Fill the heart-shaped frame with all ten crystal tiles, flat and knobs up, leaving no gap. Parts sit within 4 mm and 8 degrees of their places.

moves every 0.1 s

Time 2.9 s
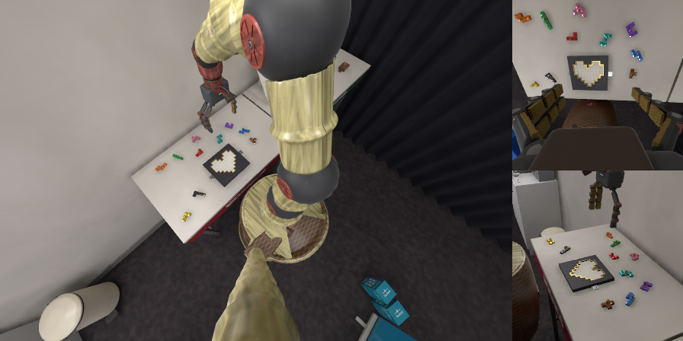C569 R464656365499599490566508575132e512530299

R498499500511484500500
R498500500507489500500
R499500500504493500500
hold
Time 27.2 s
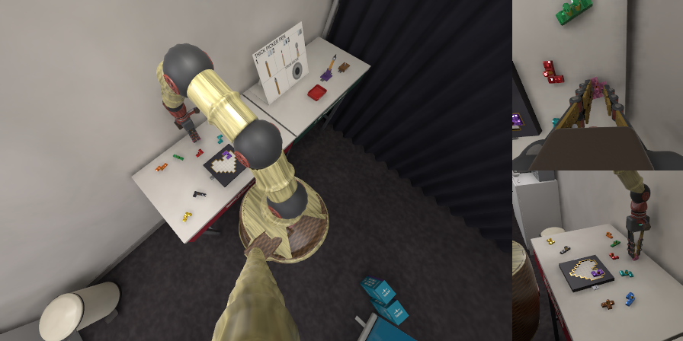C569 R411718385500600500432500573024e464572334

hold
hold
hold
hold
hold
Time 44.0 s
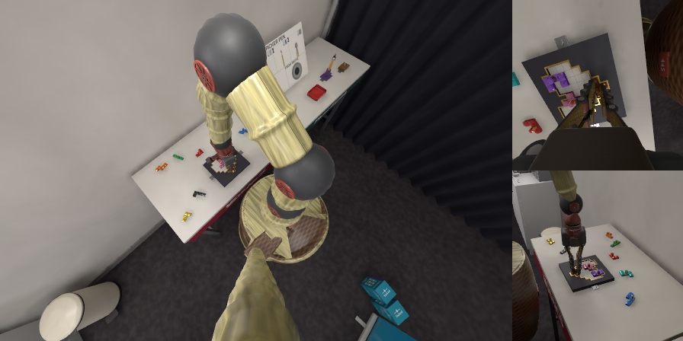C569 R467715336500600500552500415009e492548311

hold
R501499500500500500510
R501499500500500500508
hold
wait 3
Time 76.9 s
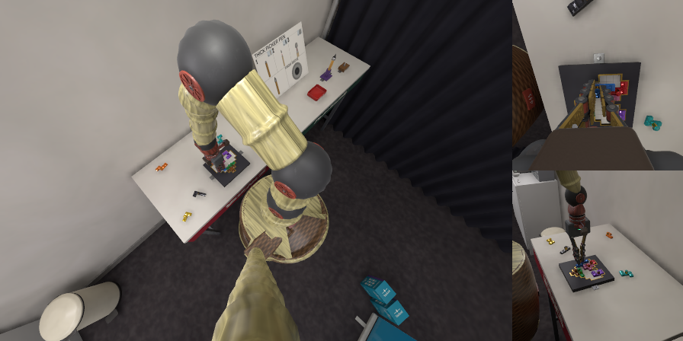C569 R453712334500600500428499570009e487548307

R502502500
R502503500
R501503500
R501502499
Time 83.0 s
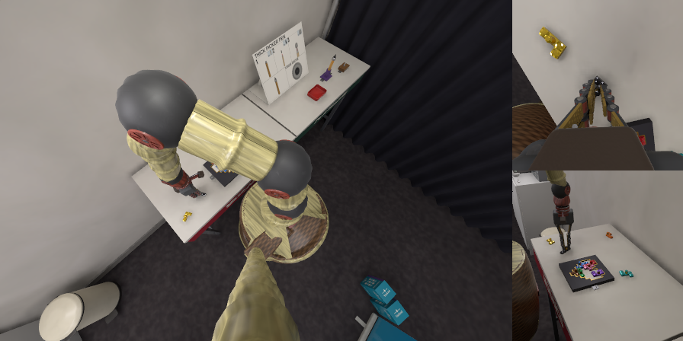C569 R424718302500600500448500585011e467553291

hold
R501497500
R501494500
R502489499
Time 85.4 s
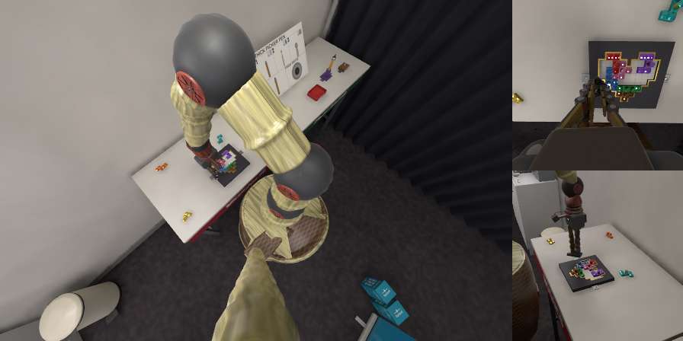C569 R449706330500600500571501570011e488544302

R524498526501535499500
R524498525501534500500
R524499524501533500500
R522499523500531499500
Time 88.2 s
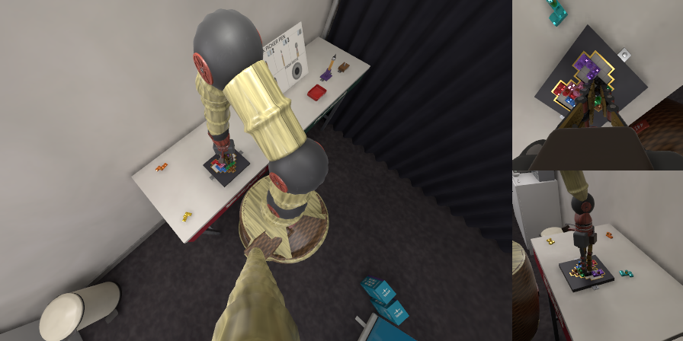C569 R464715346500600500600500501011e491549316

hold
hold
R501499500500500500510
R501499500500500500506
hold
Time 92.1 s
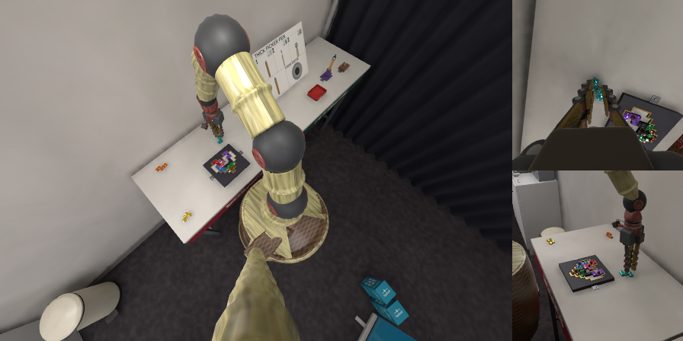C569 R448713387500600500593500464017e485560335

R499509496500499500500
R500508497
R500506498
R501502499
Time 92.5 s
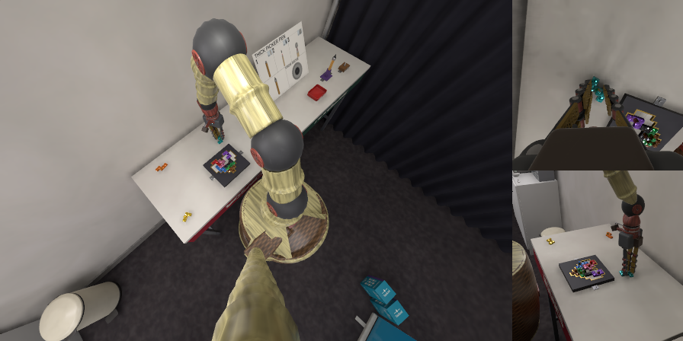C569 R448718386500600500594500465024e483563336

hold
hold
hold
R501499500500500500476
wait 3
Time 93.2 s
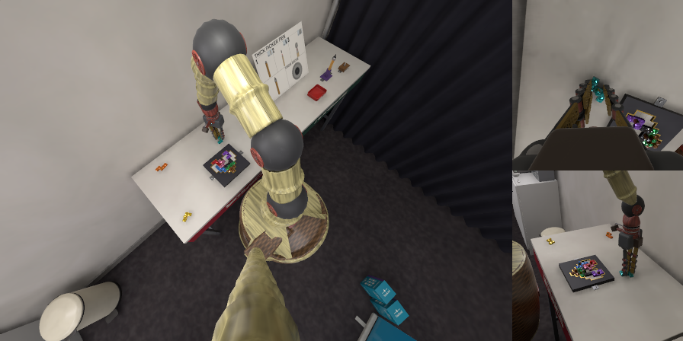C569 R448718386500600500594500465024e483563336

hold
hold
hold
hold
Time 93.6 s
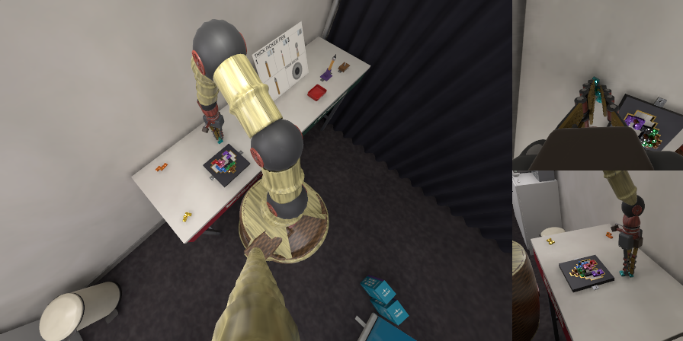C569 R448718386500600500594500465011e483563336

hold
hold
R500496499
R500492499
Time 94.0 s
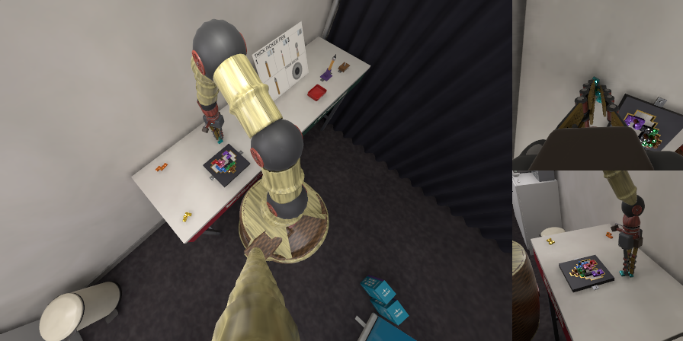C569 R448718386500600500594500465011e483563336

R501486499
R501480499
R501482499
R501491500
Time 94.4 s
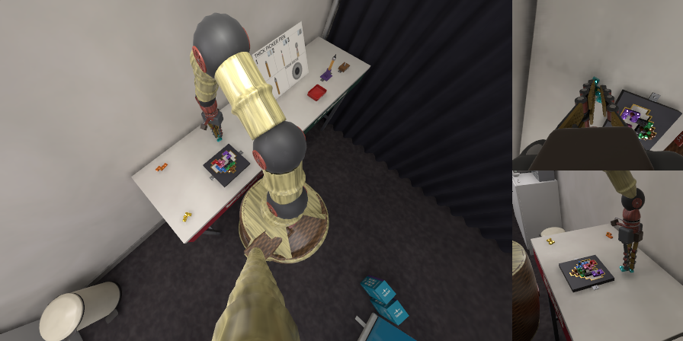C569 R448711386500600500594500465011e485559333

R501497500
hold
hold
R501494497
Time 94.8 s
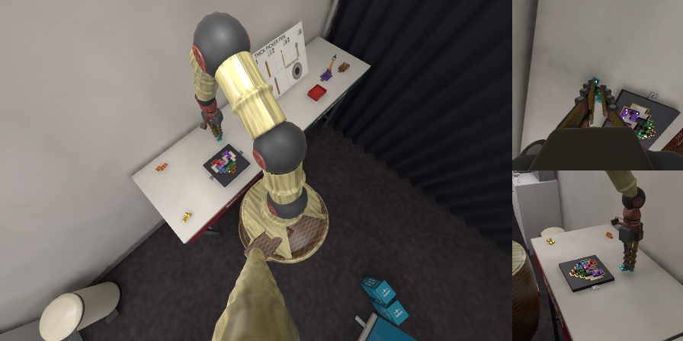C569 R448711386500600500594500465011e485559333

R503489494
R505487486500498500500
R509487475500496500500
R512491463500495500500
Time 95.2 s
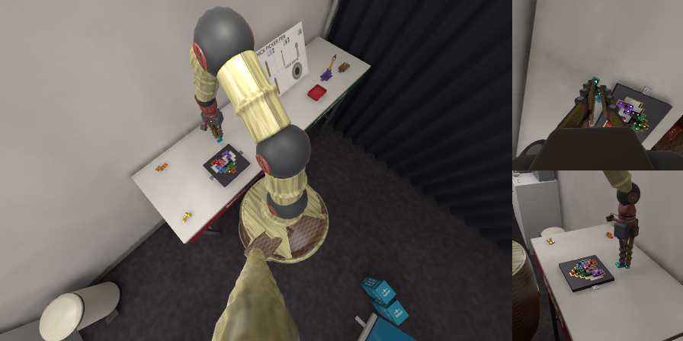C569 R450707380500600500595500468011e488554327

R515496454500494500500
R516500451499494500500
R516499452499494500500
R514500460499495500500
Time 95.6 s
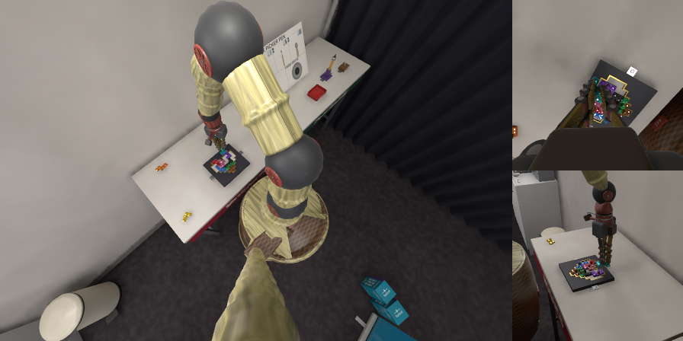C569 R456706360500600501597500477011e492548317

R510501471499496500500
R506505483
R503507492499499500500
R502509497
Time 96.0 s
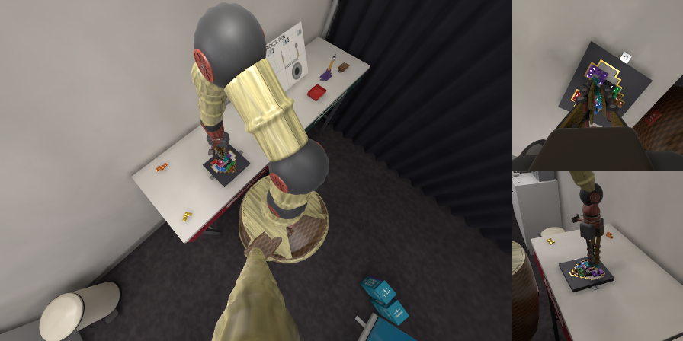C569 R458708352500600500598500480011e492547314

R502509499
R502506500
R501503500
R501501500
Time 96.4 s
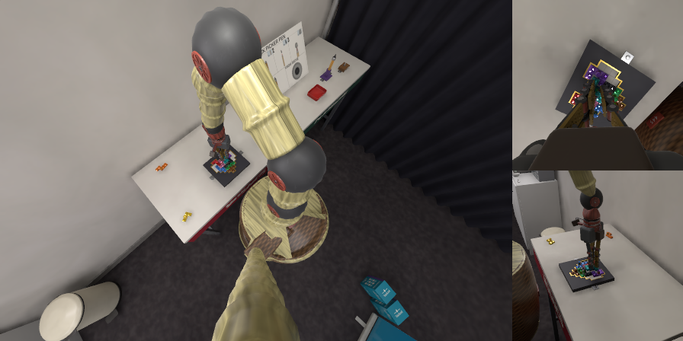C569 R459712351500600500598500480011e490549316

hold
R501498500
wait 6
R502499500
R502501501
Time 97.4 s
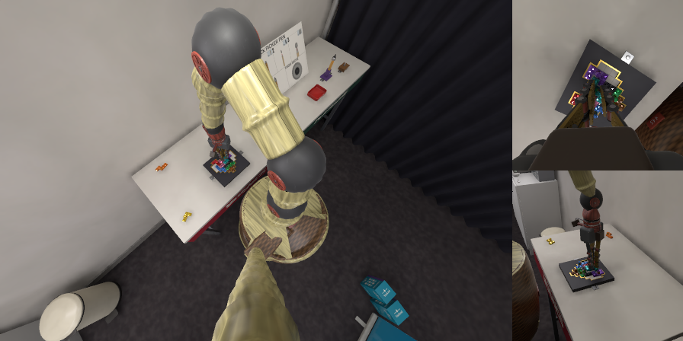C569 R459712351500600500598500481011e490549316

R501502501
R501502501
R501502500501499500500
R501503499
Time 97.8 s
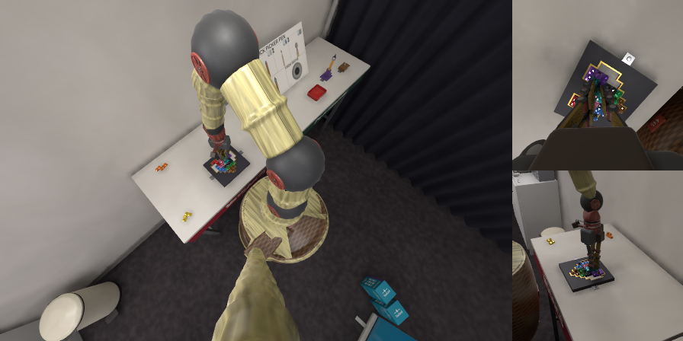C569 R459714352500600500598500481011e490550317

R501503499500500500500
R501502500
R501501500
R501501500
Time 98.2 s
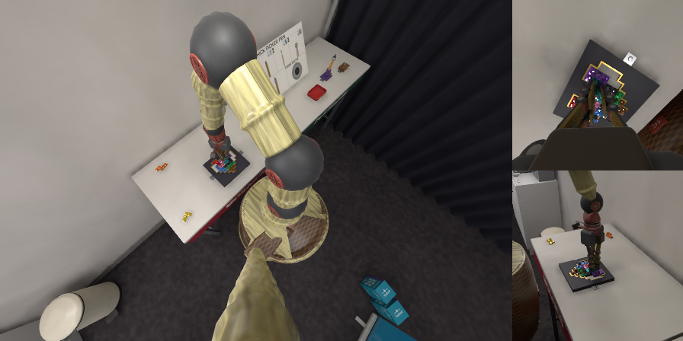C569 R459715352500600500598500481011e489551318

hold
hold
R501498499500500500510
R501498499500500500506
hold
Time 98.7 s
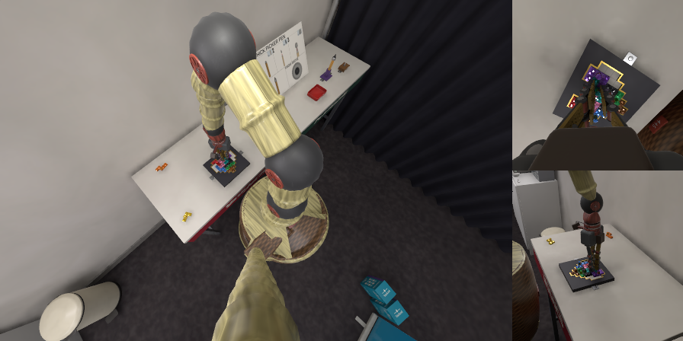C569 R459715352500600500598500481011e488551318

hold
hold
hold
hold
R502495500
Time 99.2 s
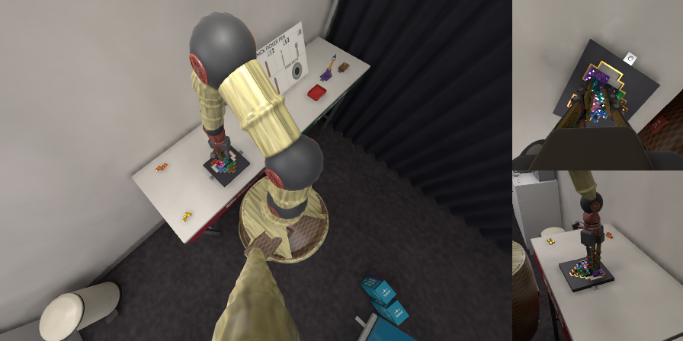C569 R458715352500600500598500481021e488551318

R502490500
R500486498
R498485495
R494485489500498500500
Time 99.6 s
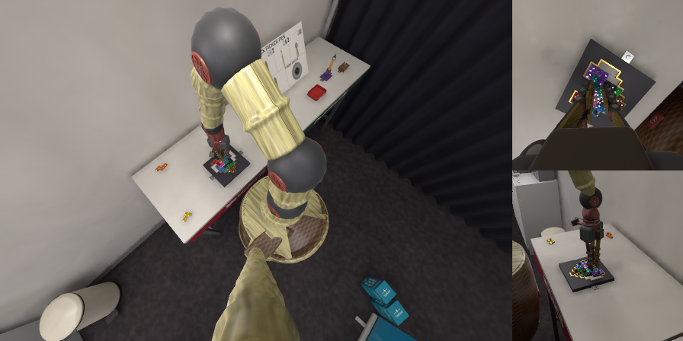C569 R458710351500600500598500481017e491548315

R489488481500497500500
R483493471500496500500
R478497463500495500500
R476499458499494500500
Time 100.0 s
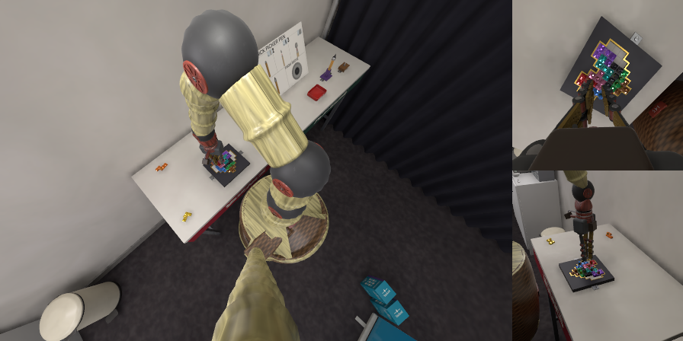C569 R451707339501600501599500487017e488546307

R475499456499494501500
R475499456499494501500
R475499456499494501500
R474499456499494501500
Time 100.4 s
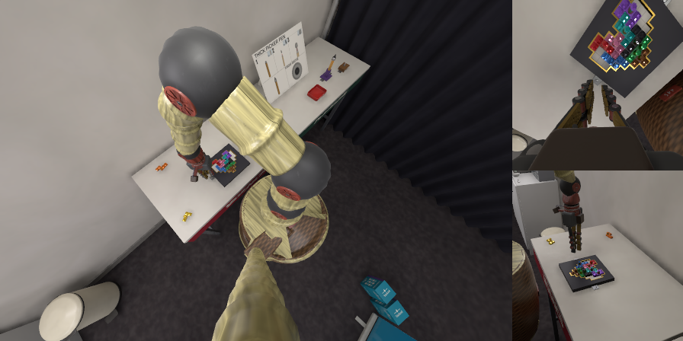C569 R440708320501600501600499496017e483546298

R474499456499494501500
R474499456499494501500
R474499456498494501500
R474499456498494501500
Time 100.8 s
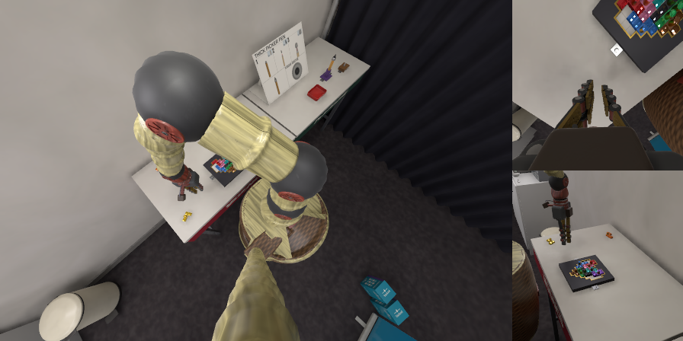C569 R428708302500600501600500505017e477547288

R475499456499494500500
R475500458499494500500
R477502460498495501500
R481504467498496501500
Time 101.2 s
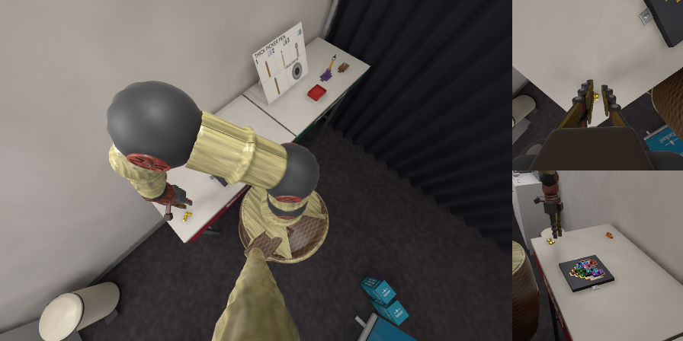C569 R417708284501600501599499514017e471549280

R486507476499497501500
R492507486499498501500
R497504494
R500500498
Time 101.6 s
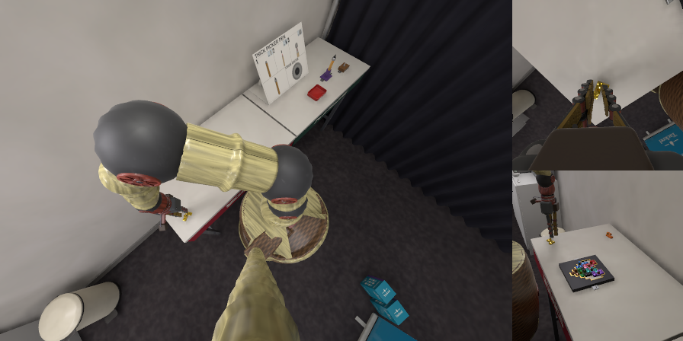C569 R413711277500600501599500517017e467552276

R501499499
hold
R501499500500499500500
hold
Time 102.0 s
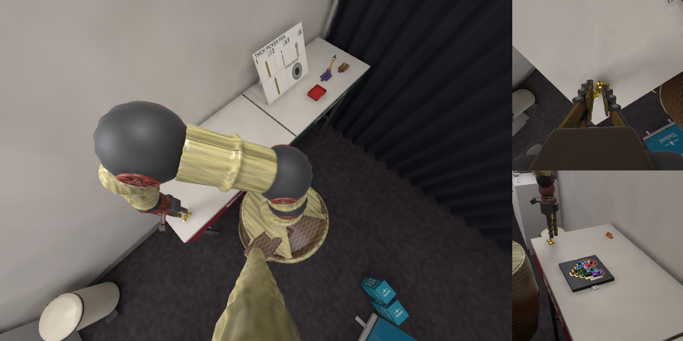C569 R413712276500600500598500517017e467552276

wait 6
R502498500
hold
hold
hold
R502502498500498500507
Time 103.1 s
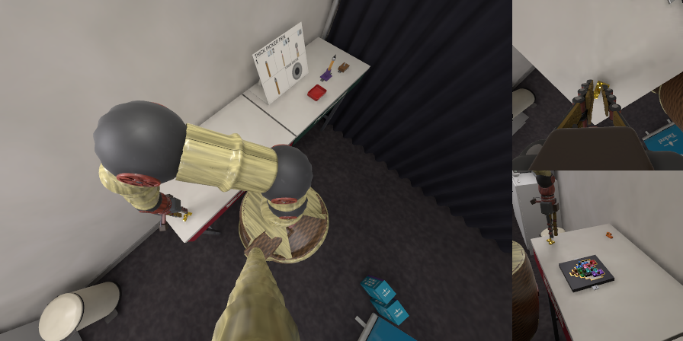C569 R413712276500600500598500518017e467552276

R502505495500496500500
R502508494500495500500
R501509495500496501500
R501509498
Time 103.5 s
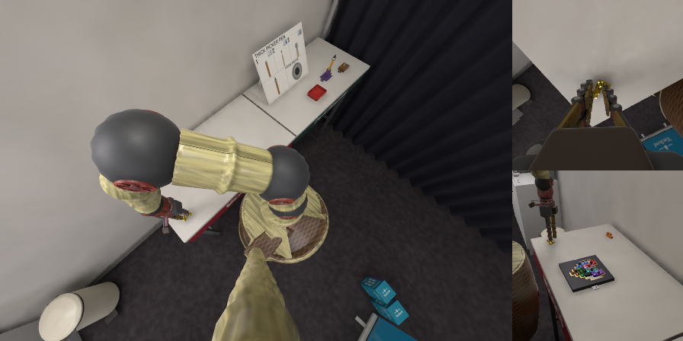C569 R413716274500600500597500524022e464554275

R501506499500499500500
R502502500
hold
hold
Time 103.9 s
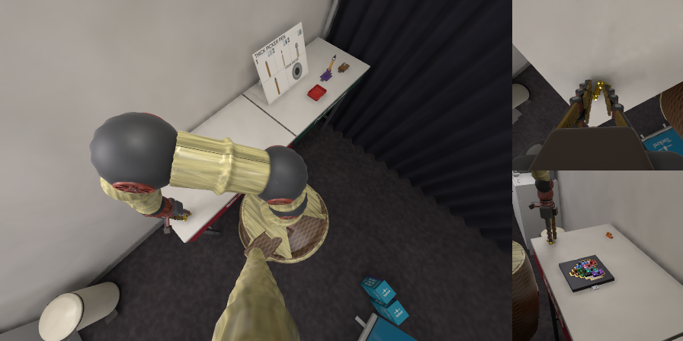C569 R413717274500600500597500525024e463556275

hold
R501499500500500500476
hold
hold
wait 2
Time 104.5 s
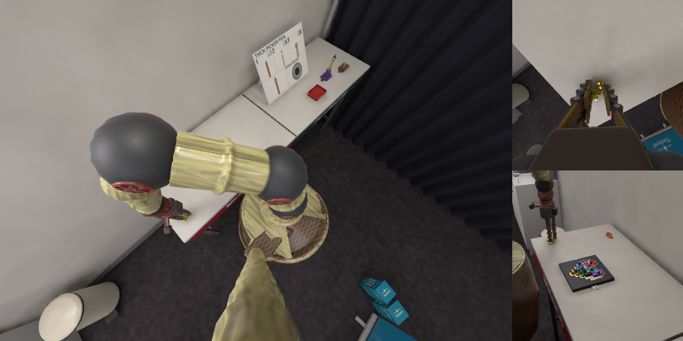C569 R413718274500600500597500525019e463556275

hold
R501498500
hold
R501497500
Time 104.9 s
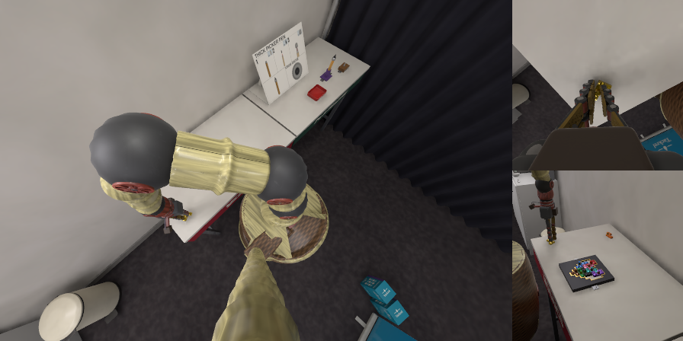C569 R413718274500600500597500525011e463556275

R501494500
R501489500
R502483500
R502480500
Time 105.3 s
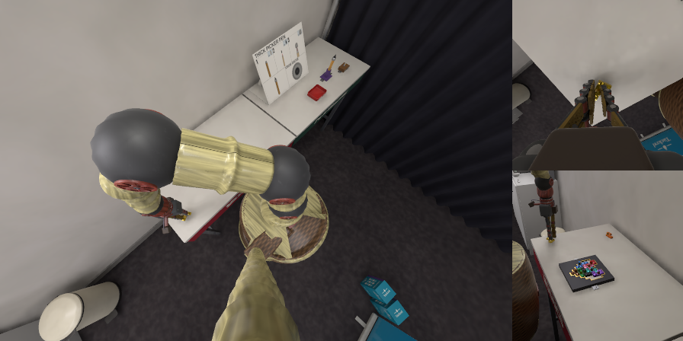C569 R413714274500600500597500525011e466553275

R501486500
R501494500
hold
hold
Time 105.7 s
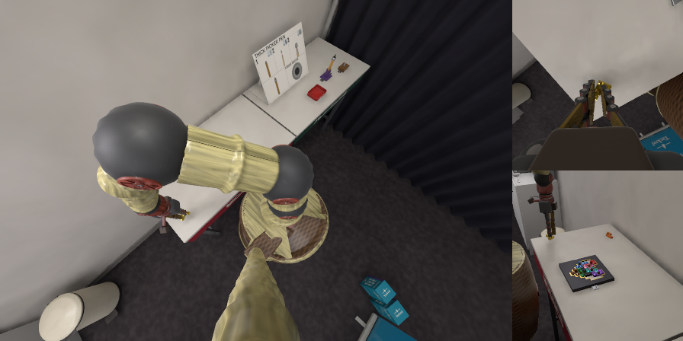C569 R413711274500600500597500525011e467551275

R502494501500499500500
R504489505500498501500
R508487513500494501500
R513488522500490500500
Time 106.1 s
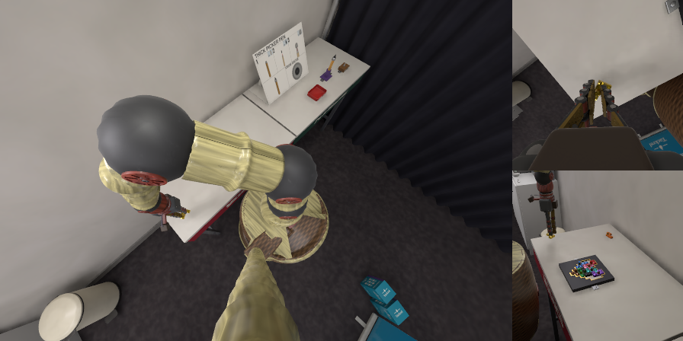C569 R415707277500600500596500529011e471549277

R517492532500485499500
R520496541500481499500
R523499546500479500500
R525499548501478500500
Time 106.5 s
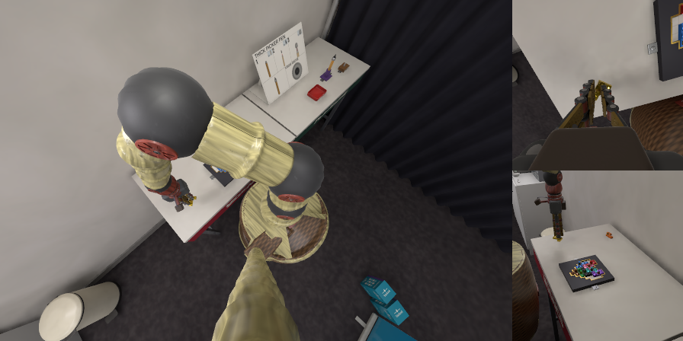C569 R422706293500600499585501553011e476547285

R525498548501478500500
R525498548501478500500
R525499549502477500500
R525499548502477499500
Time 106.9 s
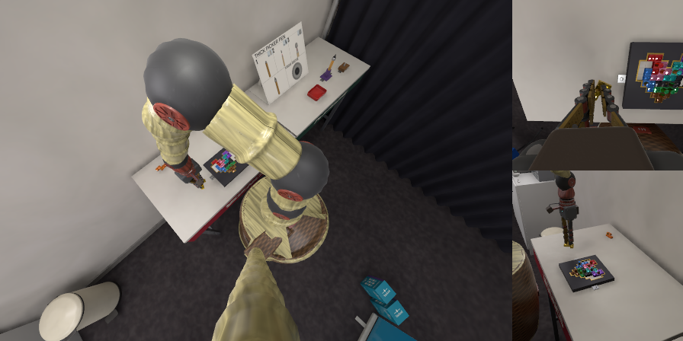C569 R432706314499600499562501578011e481546295

R524499546501478499500
R522499544501480500500
R519500536501483500500
R515501527502487499500
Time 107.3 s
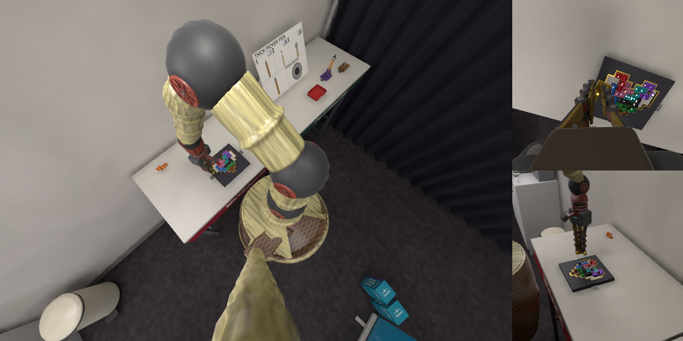C569 R441706332499600499537502593011e485546304

R509504516502492499500
R504507507
R502509502501499500500
R501509501
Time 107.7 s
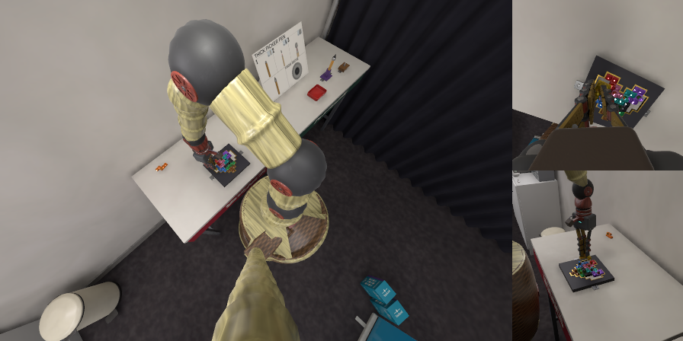C569 R443709337500600500530500596011e484548307

R501507500
R501504500
hold
hold
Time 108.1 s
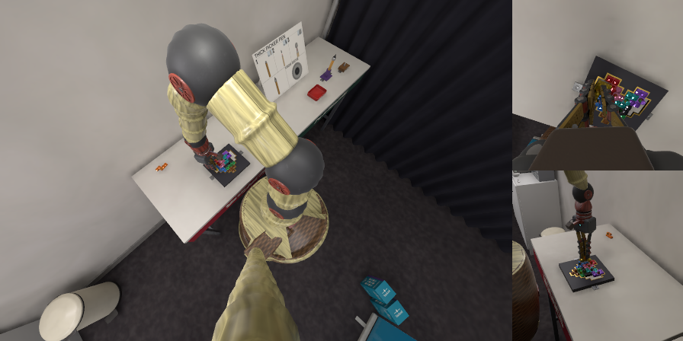C569 R443712337500600500530500596011e482550308

hold
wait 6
R501499500
R501501500500499500500
R501502500
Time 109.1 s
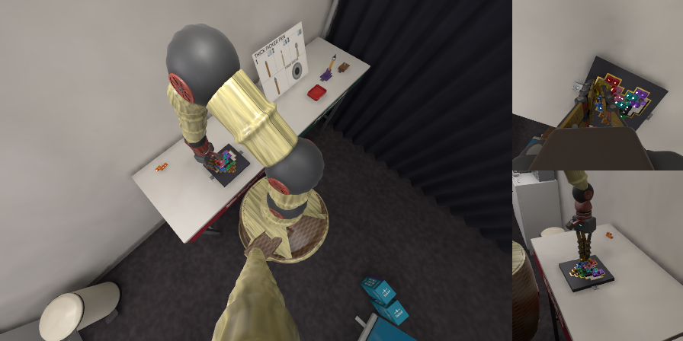C569 R443712337500600500529500596011e482550308

R501502500
R501502500
R502503500
R502503500
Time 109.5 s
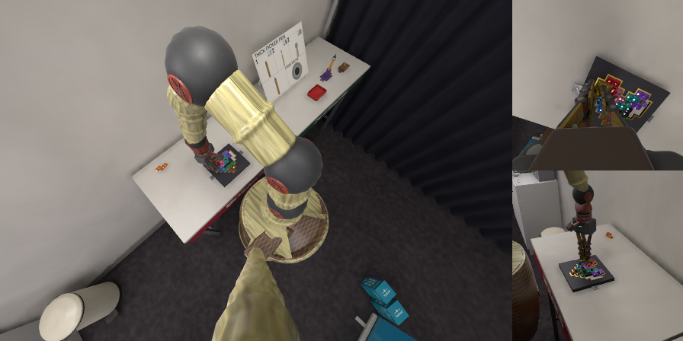C569 R443714337500600500529500596011e481551309

R501502500
R501501500
R501500500
hold
